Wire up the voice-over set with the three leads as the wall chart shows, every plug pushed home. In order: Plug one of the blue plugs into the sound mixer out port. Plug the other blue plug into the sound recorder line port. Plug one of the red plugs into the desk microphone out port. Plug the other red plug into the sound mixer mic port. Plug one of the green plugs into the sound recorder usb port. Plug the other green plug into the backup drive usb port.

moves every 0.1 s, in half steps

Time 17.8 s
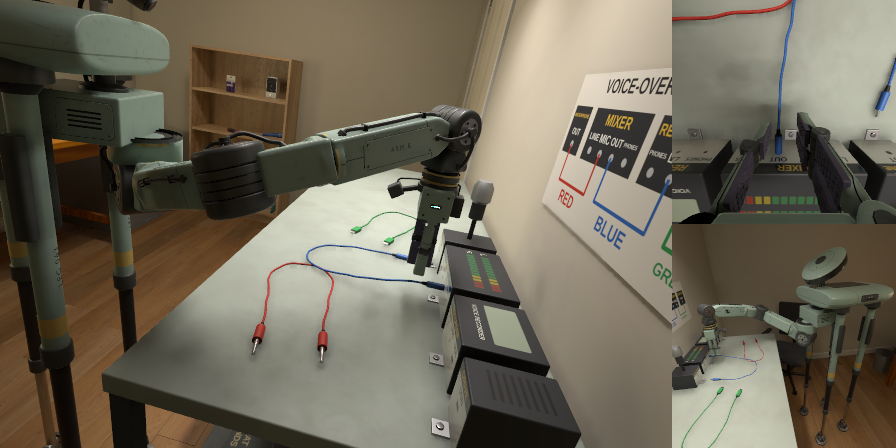C521 R545573409501600500522500597032e466536371

R482484581e517484522
R492496595501504503500e528484534
R494500596e532488539
R497502595500504500500e534496540
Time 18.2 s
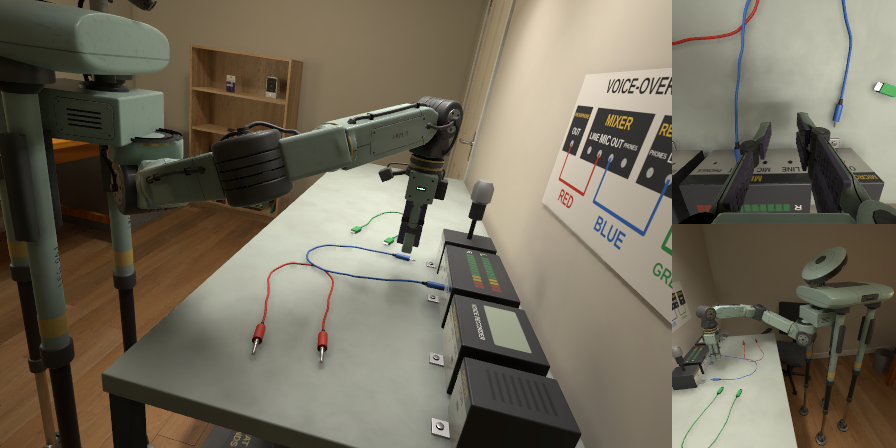C521 R543572429500600500525500597032e471533378

R501506595e535494546
R511516592500504500500
R515528581502506501500
R514540561503508499500
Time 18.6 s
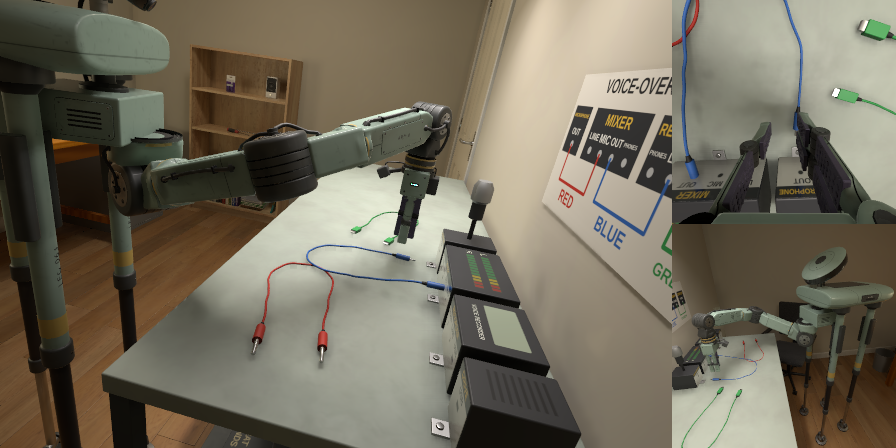C521 R546577448499600500528500596032e479533388

R509544539501512498500
R503532518
R503516507500504500500
R501506503
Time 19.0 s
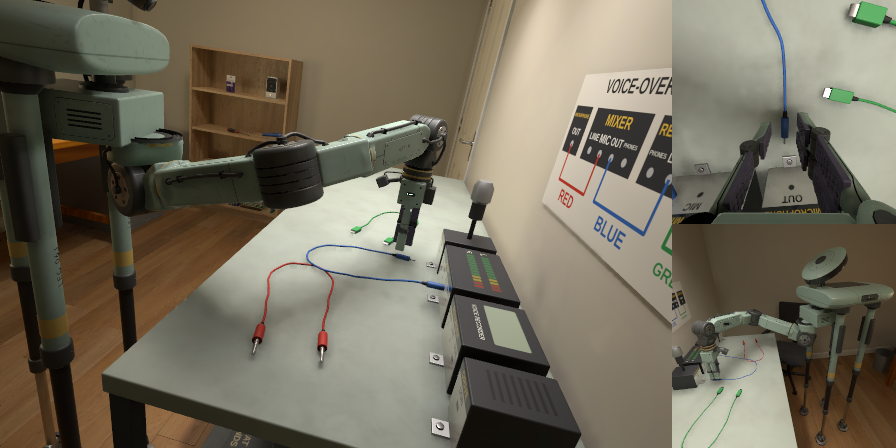C521 R547582452500600500533501594032e482537390

hold
hold
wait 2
R500514500e498500496
R500526500500502500500e499506494
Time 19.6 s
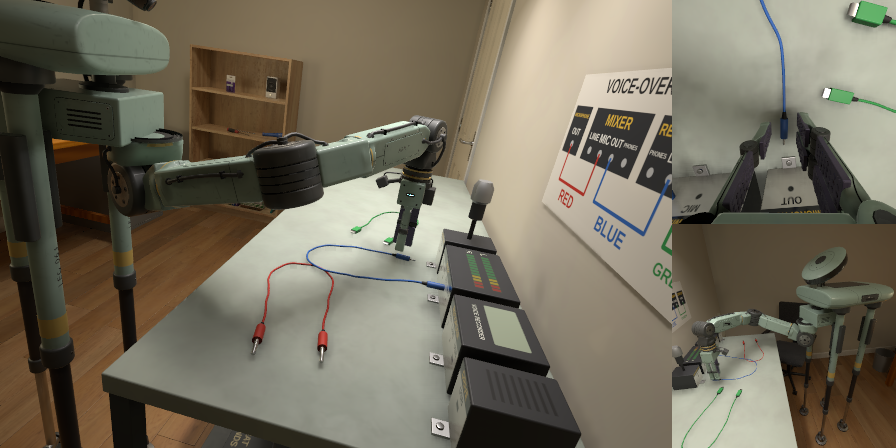C521 R547584452500600500533500594032e482537390

R500532500e500512493
R500532500e502516494
R500520500e500510496
Re499504497
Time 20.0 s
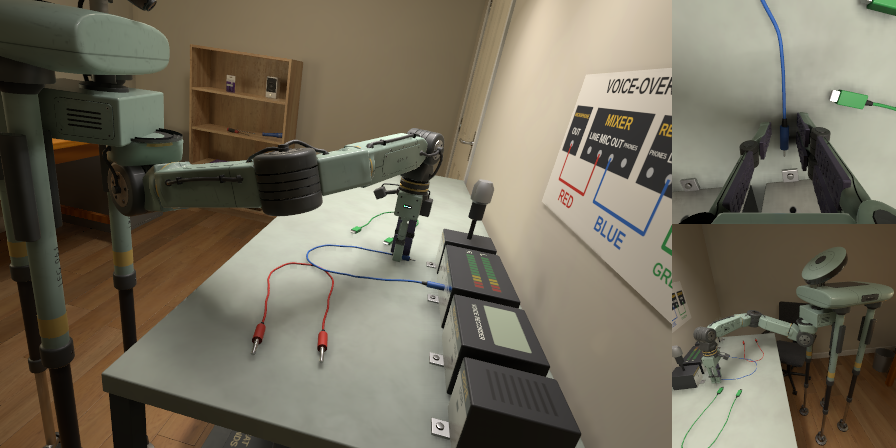C521 R547590452500600500534500594032e483539389

hold
R500500500500500500468
hold
hold
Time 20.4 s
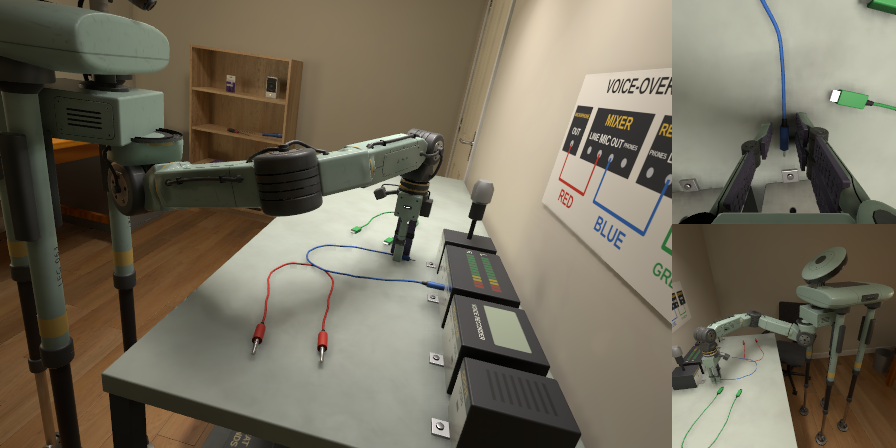C521 R547590452500600500534500594026e483539389

hold
hold
hold
hold
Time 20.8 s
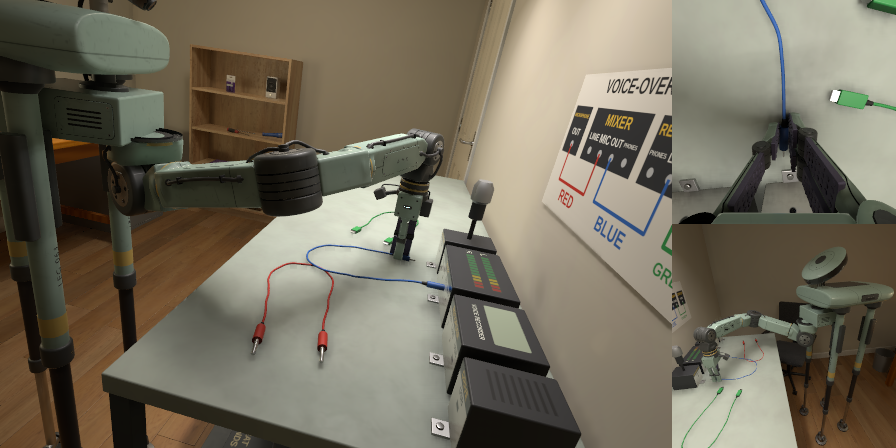C521 R547590452500600500534500594011e483539389

hold
hold
hold
R500486500
R499468497
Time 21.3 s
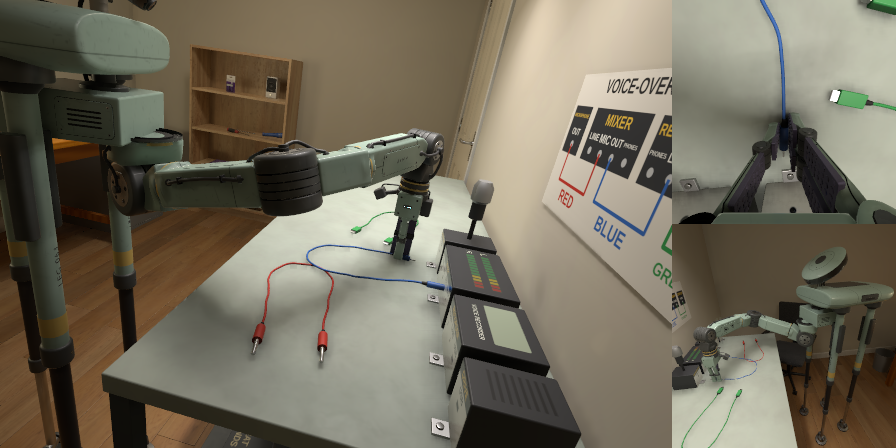C521 R547589452500600500534500594011e483539389

R497444482
R491434461500498500500e476470482
R484452431e463476460
R480478407500496500500e454492442
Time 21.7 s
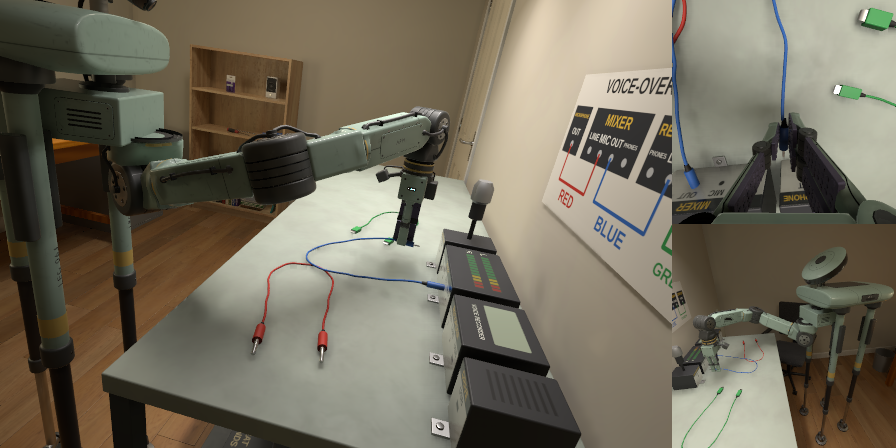C521 R545577444500600500533500594011e478534385

R478494396502496501500e447504434
R476496395501496503500e448506439
R477496394499494502500e448508444
R477498394e445504449
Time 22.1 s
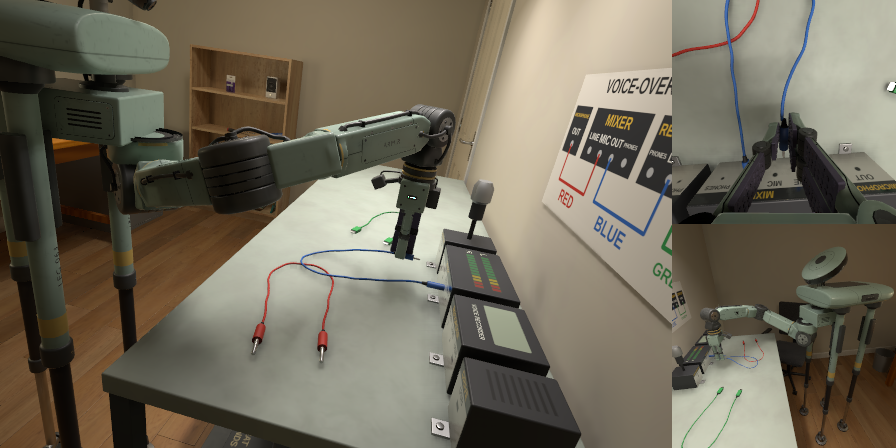C521 R540576421500600500530500595011e466535372

R477498394500496500500
R478496396500494500500
R477498394e449508461
R477498394497496501500e450504466
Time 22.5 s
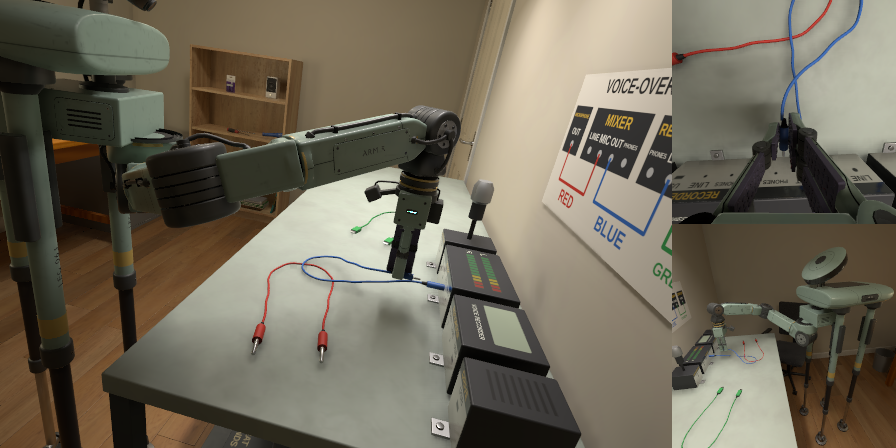C521 R534576399500600501527499596011e454537362

R477500394497496501500e453506470
R477506394499496502500e456514472
R482516397500496500500e461516475
R494522404498496499500e471516482
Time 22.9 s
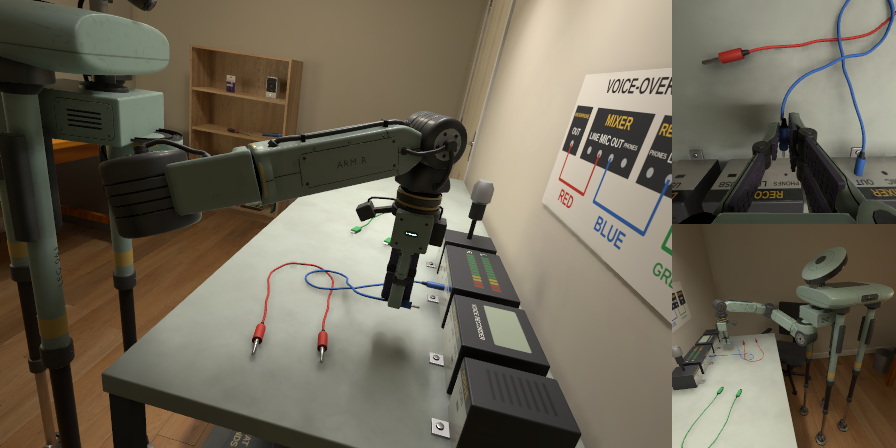C521 R530576379500600501524499597011e445540356

R522522436e507512500
R545520467499498502500e535508515
R540512490
R520502498
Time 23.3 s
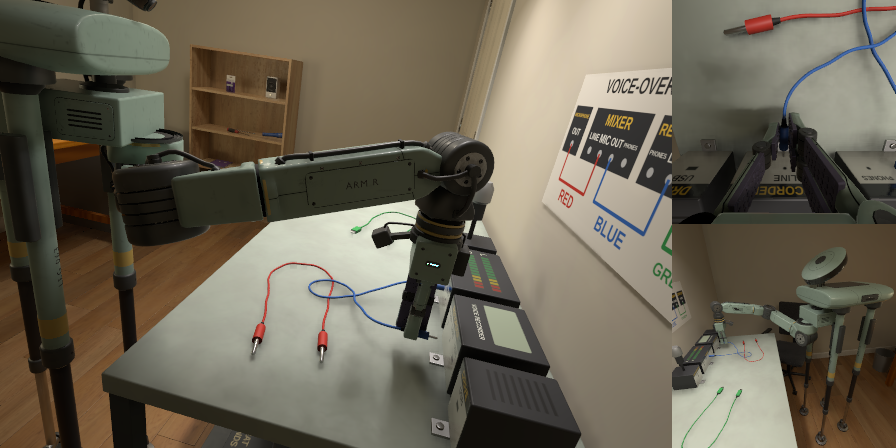C521 R536581366499600501522500598011e449542358

R507498500
hold
R503500502
hold
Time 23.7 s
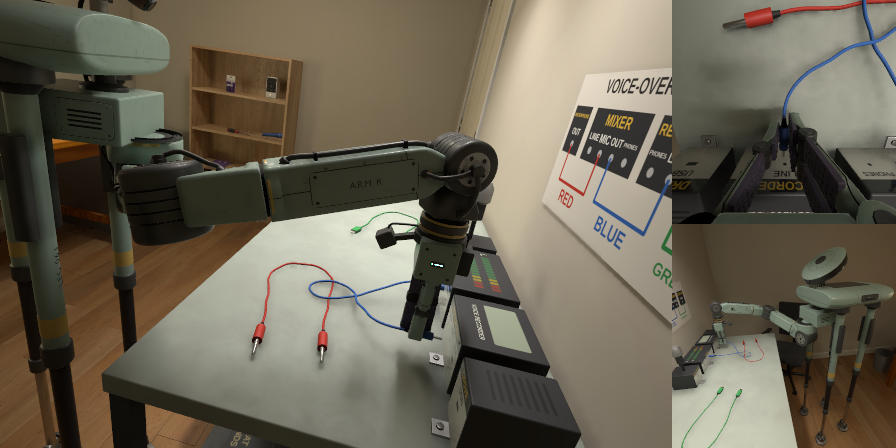C521 R537581366500600500522500598011e450542358

hold
R500500500
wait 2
R507500500
R513500499
R515500498
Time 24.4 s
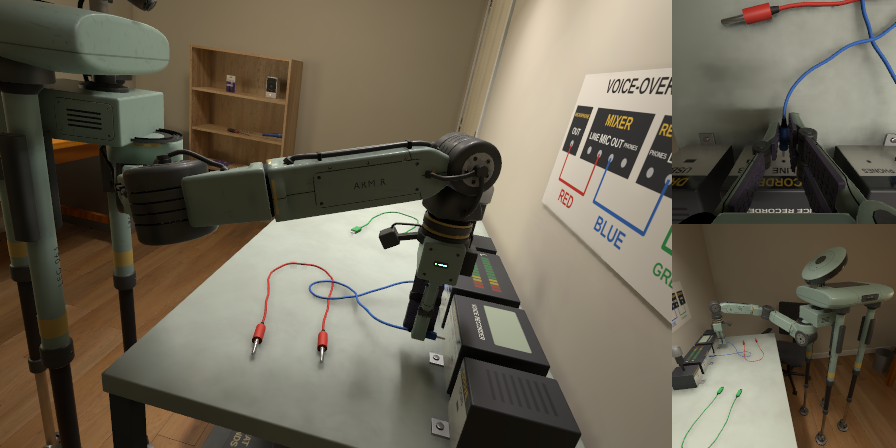C521 R538581366500600500522500598011e451542359

R517500496
R519500496
R519500496
R522502495499500497500
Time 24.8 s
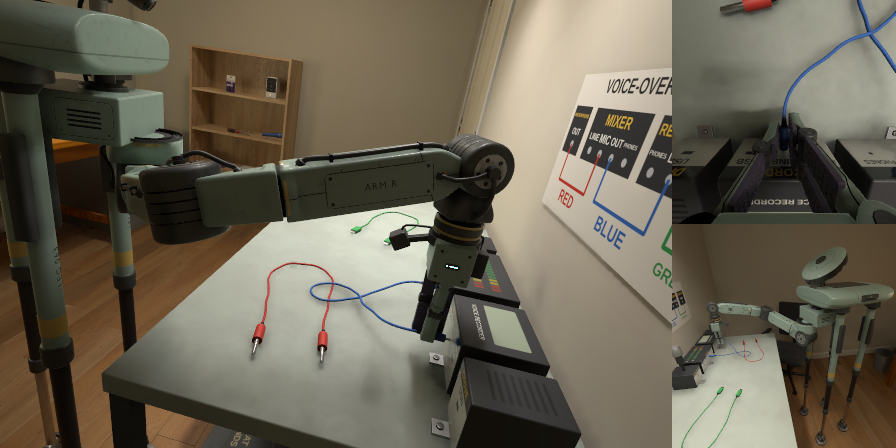C521 R542581366499600501522500598011e455542361

R522502495
hold
hold
hold
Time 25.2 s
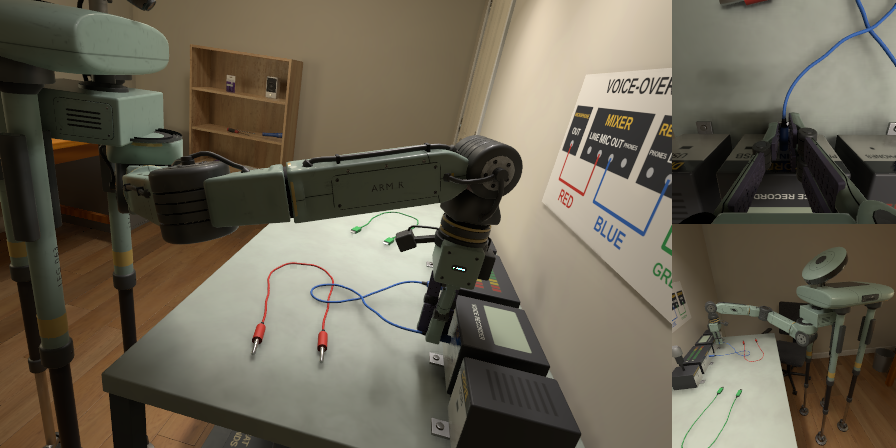C521 R543581365498600501522500598011e457542362

R503502499
R497502501
hold
R497500501
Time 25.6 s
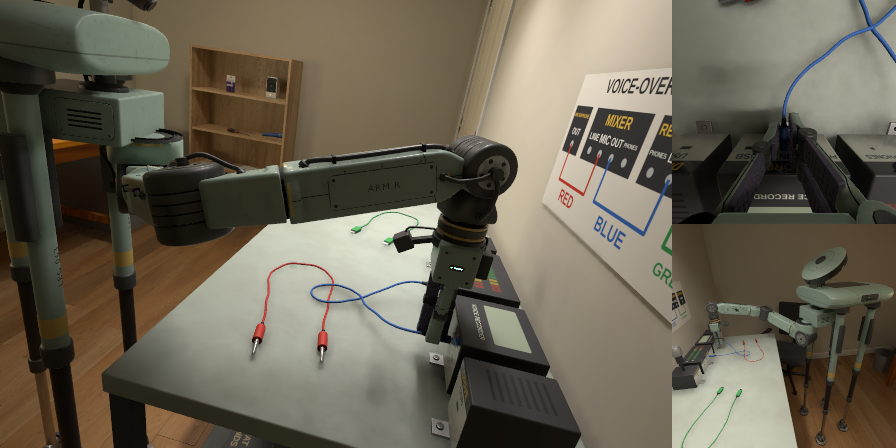C521 R543581365500600500522500598011e455542361

hold
hold
R500500500500500500521
hold
hold
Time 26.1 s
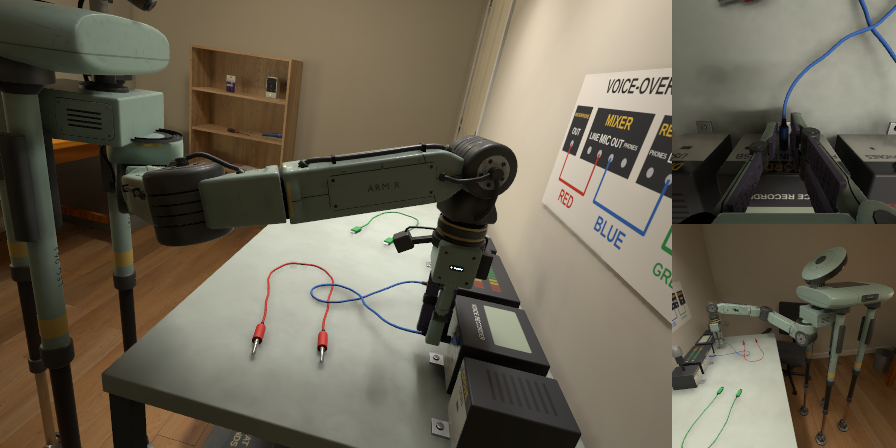C521 R543581365501600500522500598020e455542361

hold
hold
hold
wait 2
R489488503
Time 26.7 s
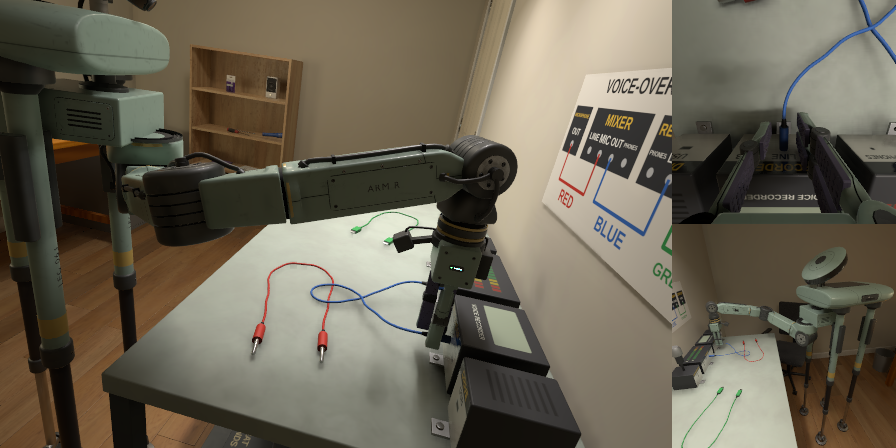C521 R543581365500600500522500598032e455542361

R476476504500502500500
R454460506500514500500e462474485
R438456508500530500500e446468480
R434468508500550500500e443476478
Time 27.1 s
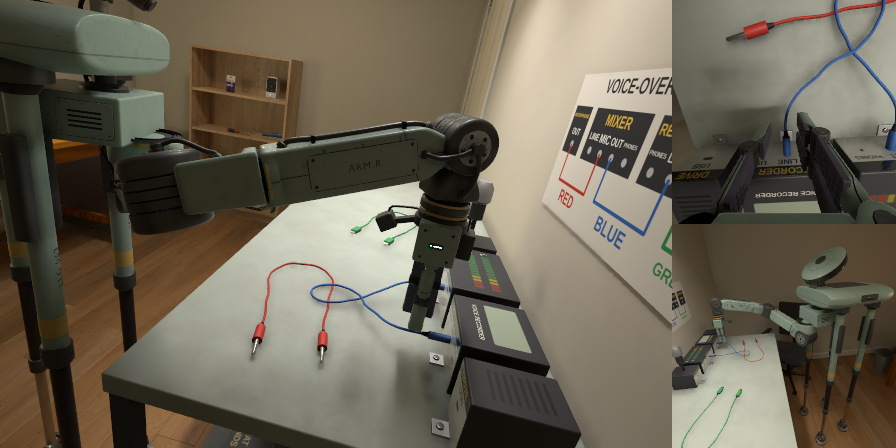C521 R534574367501600500532500595032e447538358

R439490504502564501500e445486479
R442502502502572501500e445488482
R442504502502574501500e444488484
R442506502502576501500e443488485
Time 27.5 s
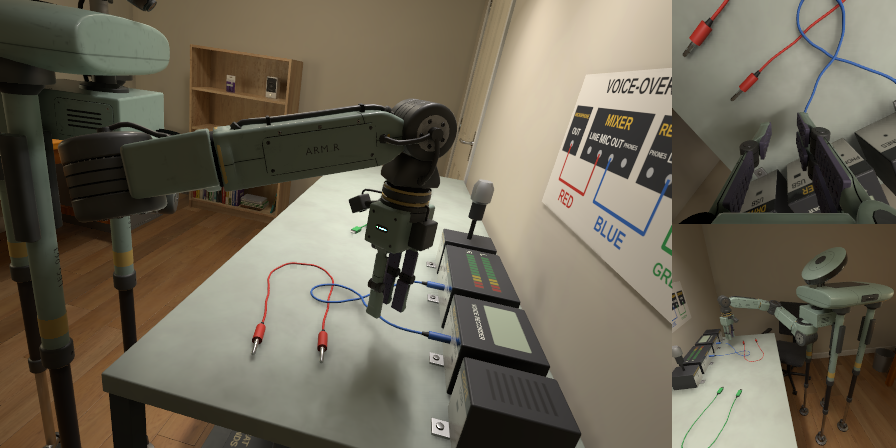C521 R523573367501600499569500572032e435535354

R445510501502574501500e444488488
R444516503502574501500e444488491
R444520503502572501500e443490493
R450532501502560501500e446498492
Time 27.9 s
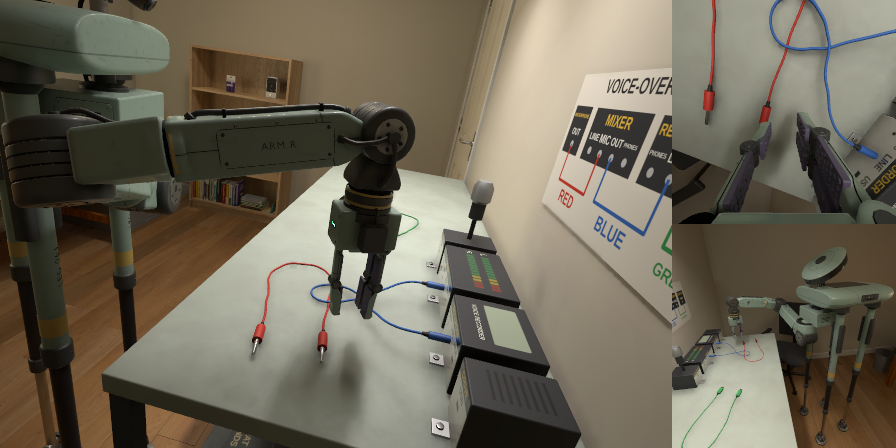C521 R509576368500600499598500519032e422532352

R460542501502544501500
R474534500502526501500
R488518500
R497506501500502500500
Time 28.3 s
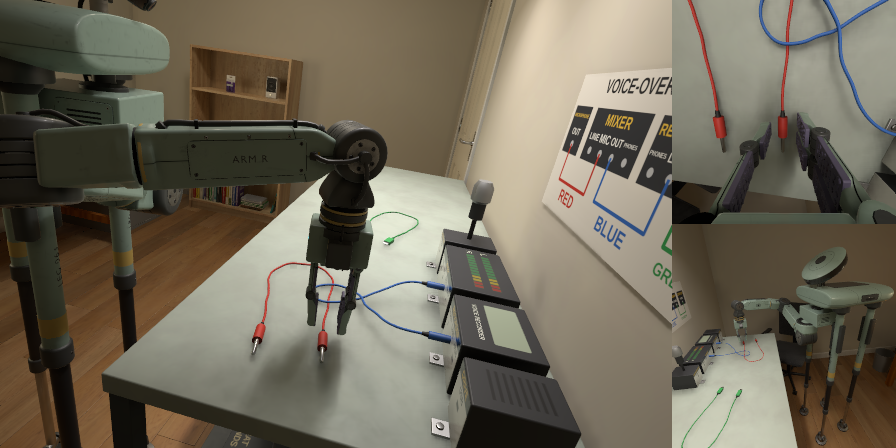C521 R503582368500600500600500498032e415534351

R500504500
hold
hold
hold
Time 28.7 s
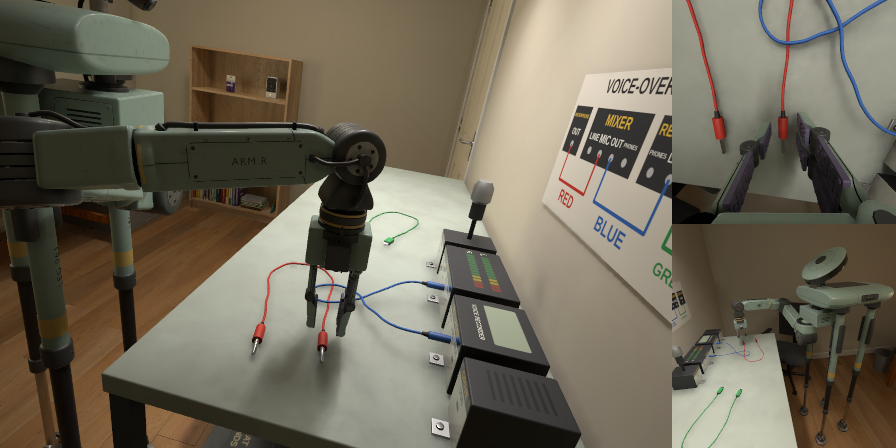C521 R503583368500600500600500497032e415534351

R499512502
R499524502500498500500
R500532500
R499532502500498500500
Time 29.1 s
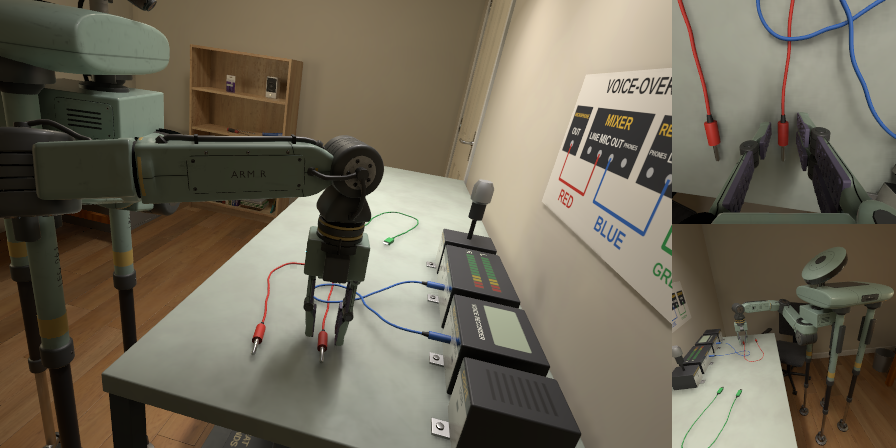C521 R503588368500600500600500498032e415536350

R497520501
R498506499500498500500
R500500500
R502500501500500500468
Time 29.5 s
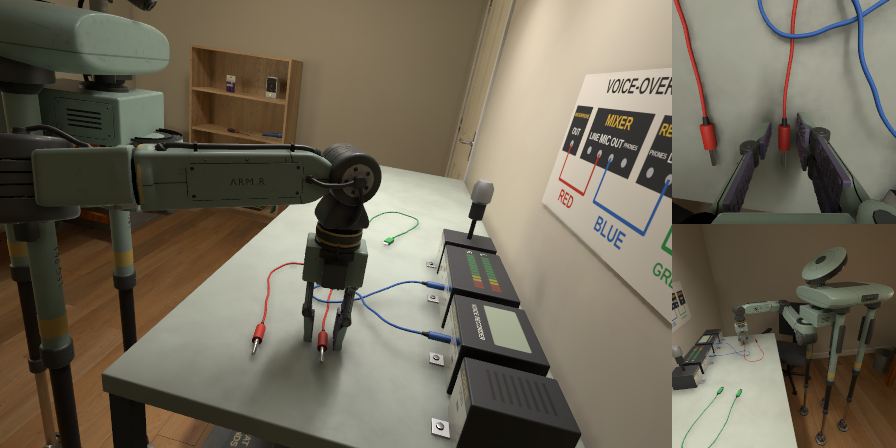C521 R503590368500600500600500499032e415538349

hold
R500500500
hold
hold
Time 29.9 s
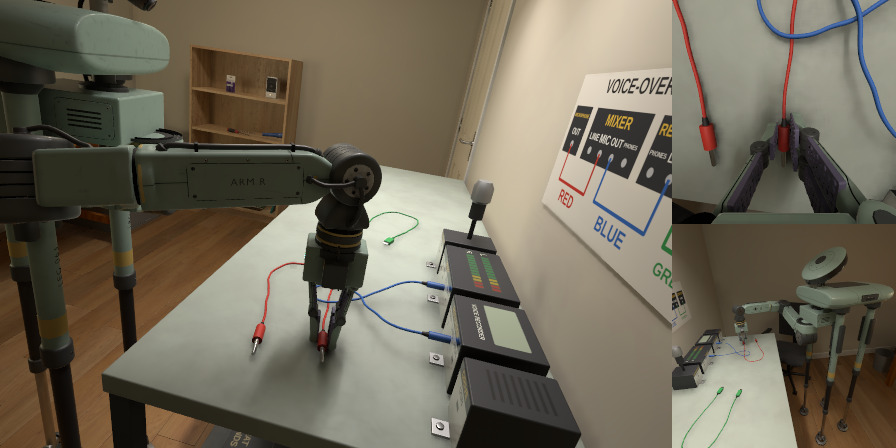C521 R503590368500600500600500499014e415538349

hold
hold
hold
hold
hold
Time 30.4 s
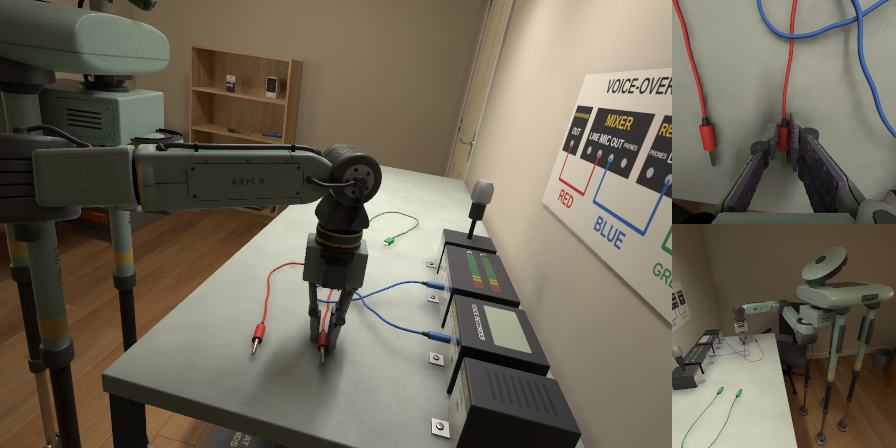C521 R503590368500600500600500499014e415538349

R501486503e500486504
R502468508
R503446525500494500500
R501436548500484500500
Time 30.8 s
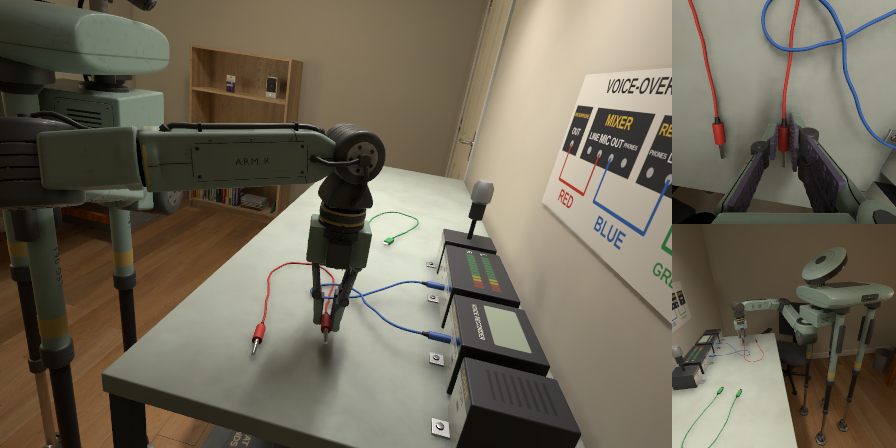C521 R503581372500600500600500502014e416534351

R495452575500472500500e519474512
R490476595500464500500e522482509
R492490606502458501500e535492508
R499492606502456501500e547496511
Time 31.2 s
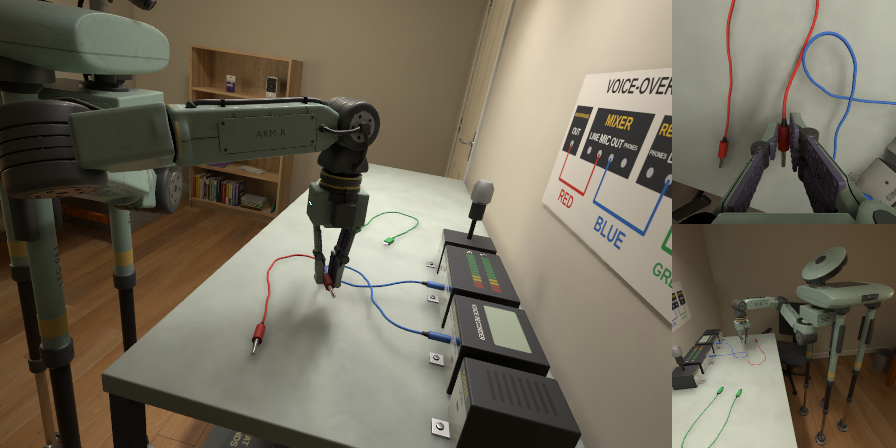C521 R502576392500600500596500529014e421530353

R516494607502454501500e568496517
R529496604500452500500e582496523
R545498594502454501500e591498529
R557500590502456501500e597502537
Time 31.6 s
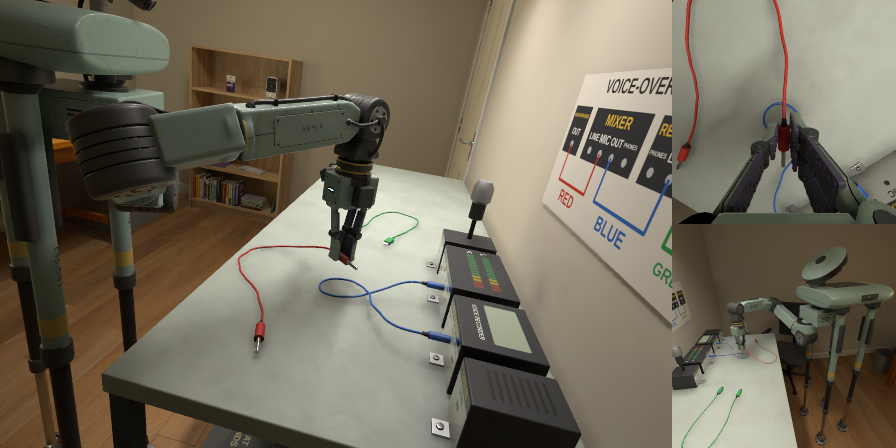C521 R510575414499600500580501560014e438529357

R566500587501458498500e599504546
R569500586501456498500e596506551
R570500584501456498500e593506559
R569504581501458498500e587510562
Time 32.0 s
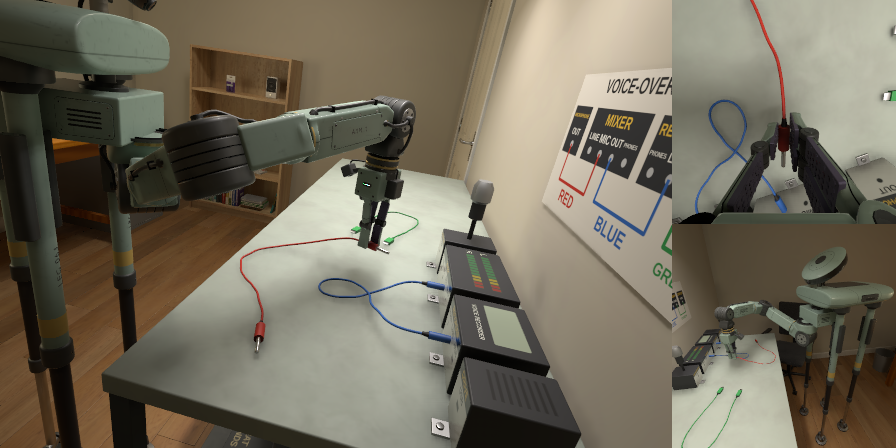C521 R524575432499600500557501582014e459530368

R571506582499458497500e582514566
R570510580499458497500e577516570
R571516575501458498500e570518573
R574522566501462498500e561522569
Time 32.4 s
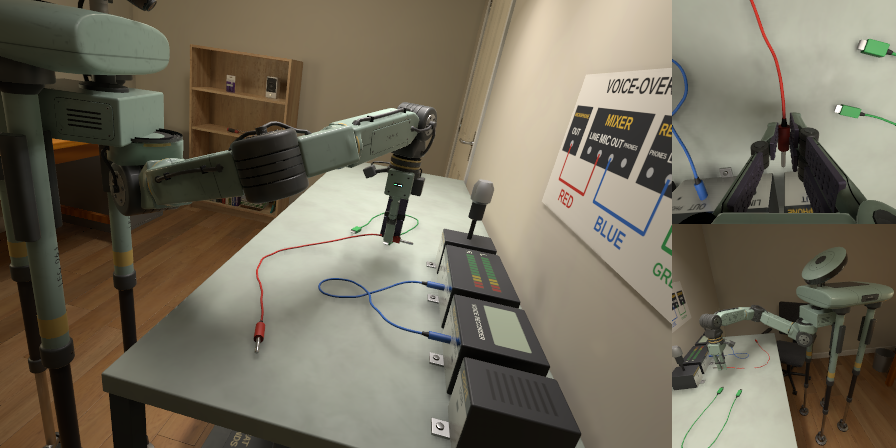C521 R540578449499600500529500596014e476533384

R574524537501476498500e546522555
R567520507e529516537
R544512490
R521504492499500497500
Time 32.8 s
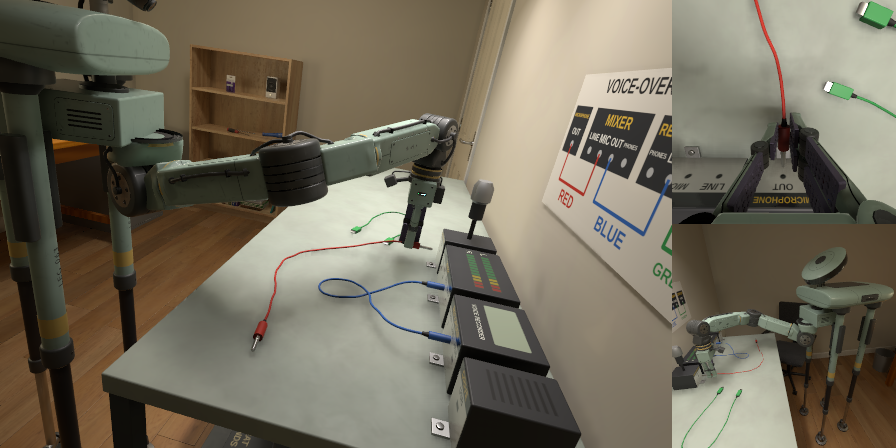C521 R551581451499600500522500598014e484536393

R508500495
R504500498
R502500497
hold
hold
